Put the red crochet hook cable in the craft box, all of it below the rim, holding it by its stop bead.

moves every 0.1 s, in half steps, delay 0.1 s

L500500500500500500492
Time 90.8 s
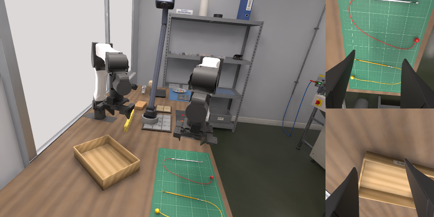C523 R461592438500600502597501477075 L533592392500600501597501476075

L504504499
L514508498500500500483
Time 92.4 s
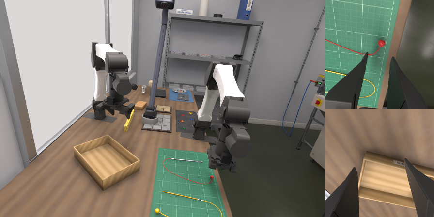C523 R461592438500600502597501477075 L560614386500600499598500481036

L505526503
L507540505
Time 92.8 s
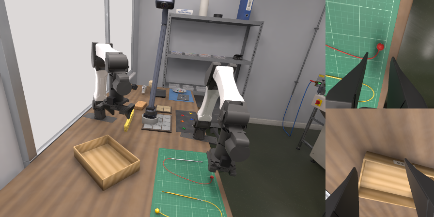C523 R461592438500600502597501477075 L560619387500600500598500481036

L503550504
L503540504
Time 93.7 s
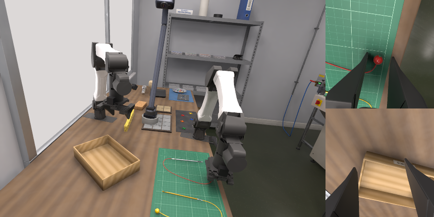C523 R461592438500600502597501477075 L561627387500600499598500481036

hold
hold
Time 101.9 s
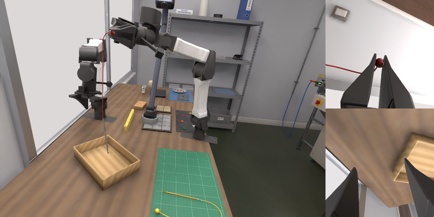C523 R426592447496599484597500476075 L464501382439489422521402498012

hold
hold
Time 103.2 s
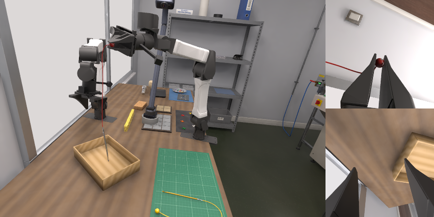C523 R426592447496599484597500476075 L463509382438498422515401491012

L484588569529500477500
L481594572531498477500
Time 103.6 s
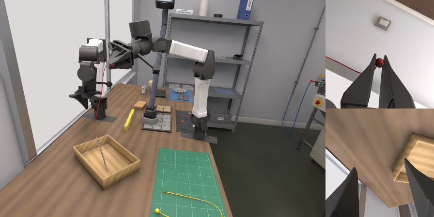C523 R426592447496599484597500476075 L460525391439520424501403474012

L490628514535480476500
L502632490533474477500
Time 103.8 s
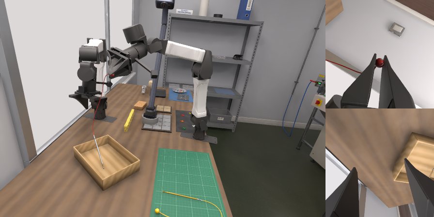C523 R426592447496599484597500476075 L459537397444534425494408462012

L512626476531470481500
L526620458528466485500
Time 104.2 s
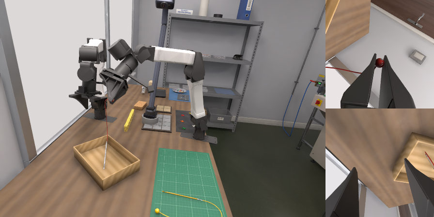C523 R426592447496599484597500476075 L460559394461555426491418444012

L550620444529450489500
L549626452531448491500
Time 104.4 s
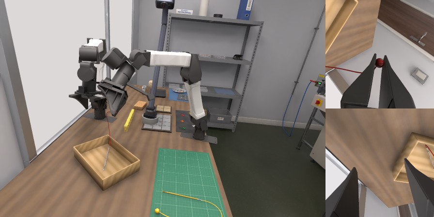C523 R426592447496599484597500476075 L463569389472562427496423436012

L546626460531446493500
L533632477532448497500
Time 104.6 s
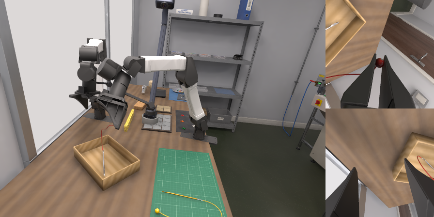C523 R426592447496599484597500476075 L467579384485569429504429430012

L519634491534450499500
L503632506533456501500
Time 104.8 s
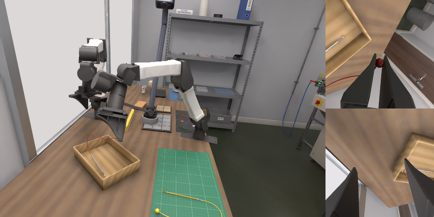C523 R426592447496599484597500476075 L471590382496575435514436425012

L492624515529464502500
L485612523522474501500
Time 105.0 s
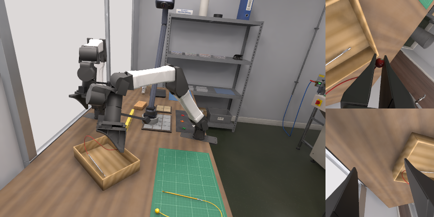C523 R426592447496599484597500476075 L471599382503580440522441422012

L481600523516482501500
L482586517512486502500
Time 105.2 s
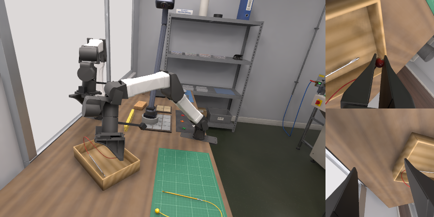C523 R426592447496599484597500476075 L470611384508586449531449420012

L480572515510492502500
L482554513506496501500
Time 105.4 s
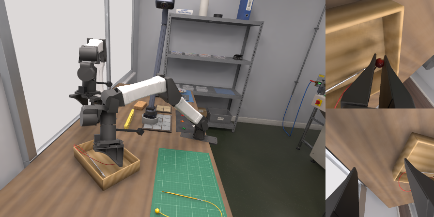C523 R426592447496599484597500476075 L468619385510588453535452420012

L485536510504498501500
L491520507
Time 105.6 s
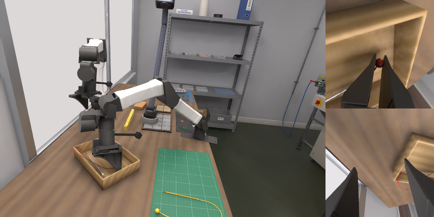C523 R426592447496599484597500476075 L467623386511589455537454419012

hold
hold
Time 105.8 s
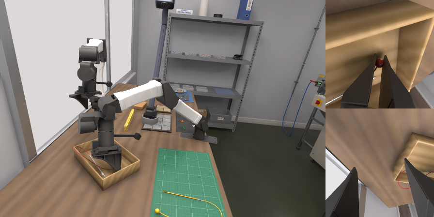C523 R426592447496599484597500476075 L467624387511589455537454419012

hold
hold
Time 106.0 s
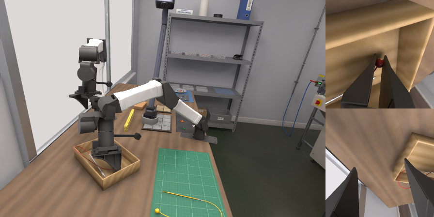C523 R426592447496599484597500476075 L467624387511589455537454419012

hold
hold
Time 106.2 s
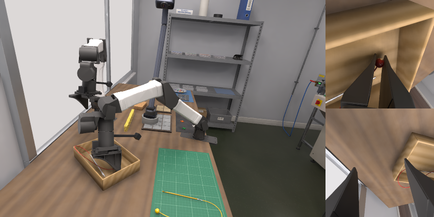C523 R426592447496599484597500476075 L467624387511589455537454419012

hold
hold
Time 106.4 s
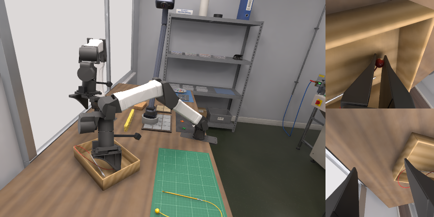C523 R426592447496599484597500476075 L467624387511589455537454419012

hold
hold
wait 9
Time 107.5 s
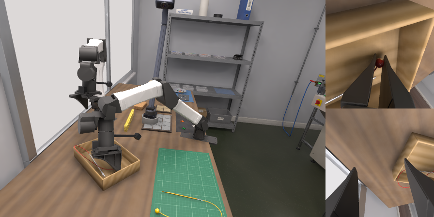C523 R426592447496599484597500476075 L467624387511589455537454419012

hold
hold
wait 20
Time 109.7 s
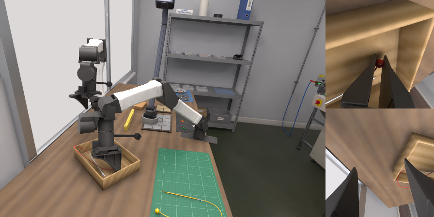C523 R426592447496599484597500476075 L467624387511589455537454419012

hold
hold
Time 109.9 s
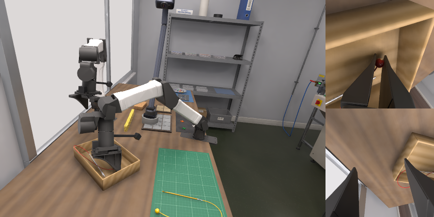C523 R426592447496599484597500476075 L467624387511589455537454419012

L497508505
L501498504500500502500
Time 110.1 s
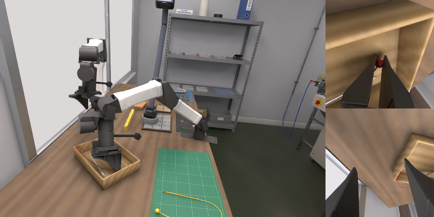C523 R426592447496599484597500476075 L467624387511589455537454419012

L507472505496502503500
L515444506492504503500
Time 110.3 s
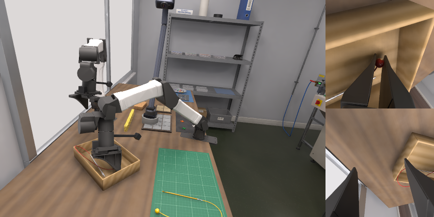C523 R426592447496599484597500476075 L467624387511588455538454419012

L525412502489506506500
L526392500487508508500
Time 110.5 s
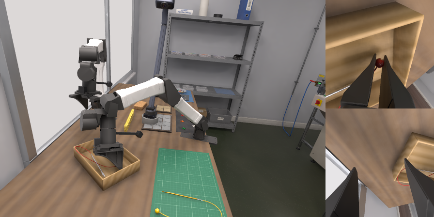C523 R426592447496599484597500476075 L469620387510588453537453420012

L528386500485508510500
L530388499485508508500
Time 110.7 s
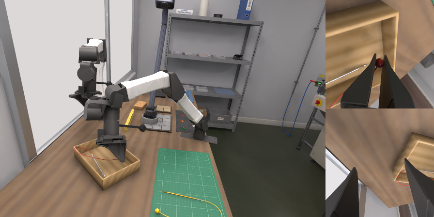C523 R426592447496599484597500476075 L471610387507586450536451421012

L534392499485508508500
L535390501487508508500
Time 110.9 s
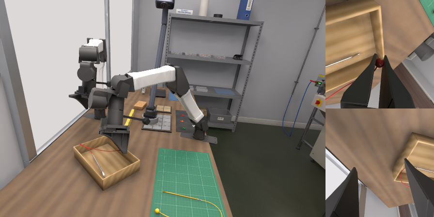C523 R426592447496599484597500476075 L473601387503584446536449422012

L535388505487508510500
L534388511486508512500
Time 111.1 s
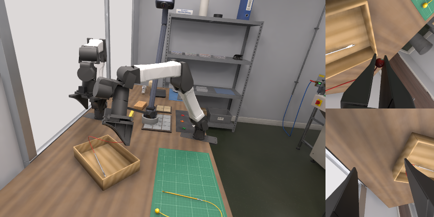C523 R426592447496599484597500476075 L476592387499582443536447423012

L530390524487510518500
L526396534487512522500
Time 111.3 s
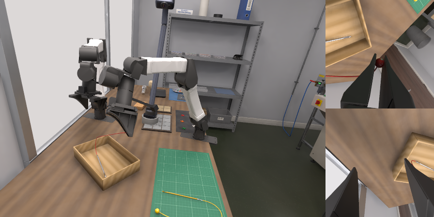C523 R426592447496599484597500476075 L478583388494580440536445424012

L514416538490512524500
L498446537493510519500
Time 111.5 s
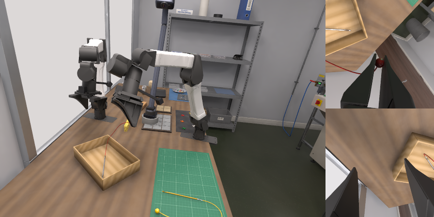C523 R426592447496599484597500476075 L480574391487577437537445425012

L480496517497504509500
L467542495500498498500
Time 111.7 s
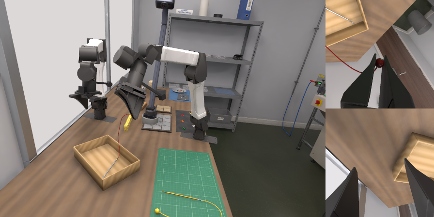C523 R426592447496599484597500476075 L480570394481574436538446425012

L458576476502492488500
L450600467503488483500
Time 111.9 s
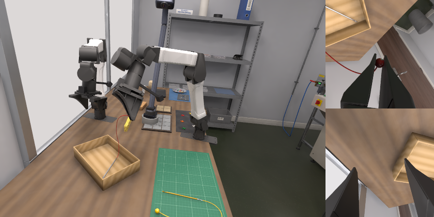C523 R426592447496599484597500476075 L477573393482574436539445426012

L448606464505486481500
L448606468507486483500
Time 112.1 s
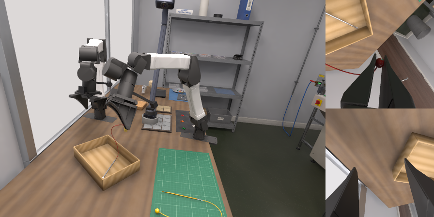C523 R426592447496599484597500476075 L473582390489576436538444426012

L456600475508490485500
L465598485510494488500
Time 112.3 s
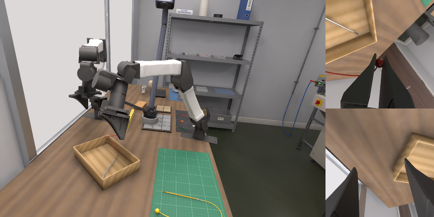C523 R426592447496599484597500476075 L469591387495578438538444427012

L476596492513498490500
L486596498515498494500
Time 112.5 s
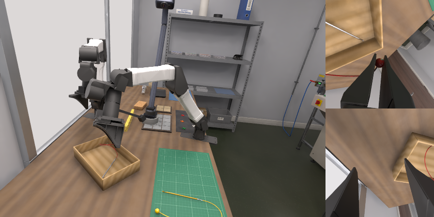C523 R426592447496599484597500476075 L466599386499580440538445426012

L490596500517500495500
L492594499518500497500
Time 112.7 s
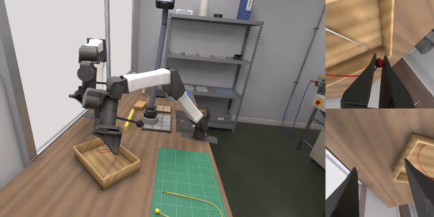C523 R426592447496599484597500476075 L465607386500583444537447423012

L494590501516500496500
L496584503516500496500
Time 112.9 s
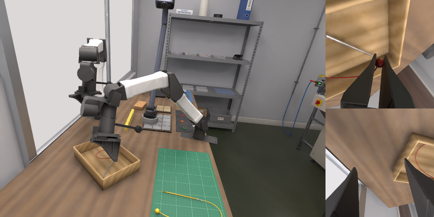C523 R426592447496599484597500476075 L464614386500585448536451421012

L498566502512500496500
L500546502
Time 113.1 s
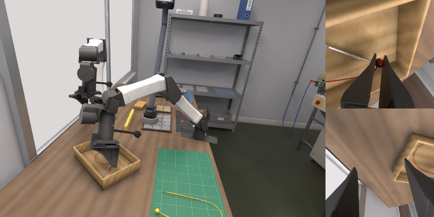C523 R426592447496599484597500476075 L463620386501587451535454419012

L502526500504498499500
hold
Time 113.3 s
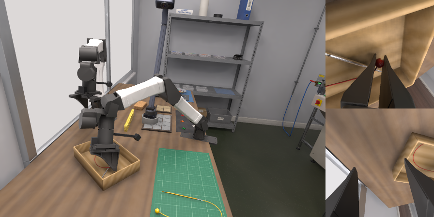C523 R426592447496599484597500476075 L463624386502588452535455418012

hold
L500508500502500500500
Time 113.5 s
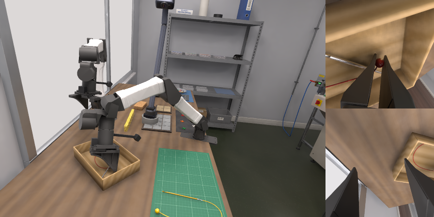C523 R426592447496599484597500476075 L463624386502588453535456418012

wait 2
L502508498500500500516
hold
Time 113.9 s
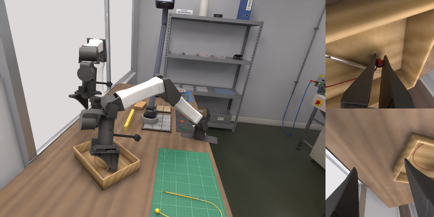C523 R426592447496599484597500476075 L463624386502588453535456418012

hold
hold
